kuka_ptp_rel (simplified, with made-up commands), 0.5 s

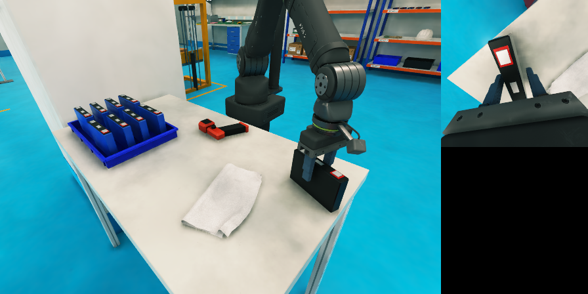R joints -55 43 82 0 55 -15, 348 469 68, 0 -1 -100, 94 -34 0, 50. Camera 813 618 430, -58 -61 -54, -71 70 -4

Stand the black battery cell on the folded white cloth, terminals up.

PTP_REL {A1 0.01, A2 0.18, A3 0.17, A4 0.05, A5 -0.57, A6 -0.04}
GRIP(10.4)
